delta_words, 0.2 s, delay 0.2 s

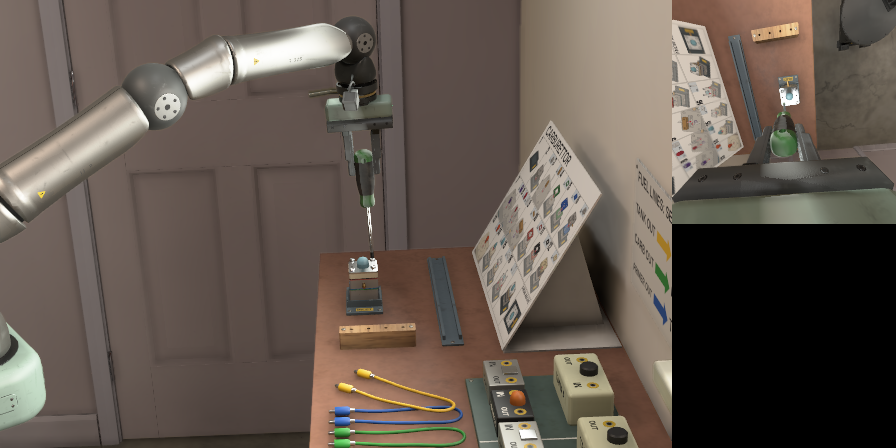R 19 593 1844, 4 100 3, -100 4 5, 32. Base. Camera 845, -2 35 94, 100 5 0

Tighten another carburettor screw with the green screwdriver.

R left 2 down 5 away 1 tipaway 3 cw 53 tipleft 2 close 6 B500500500
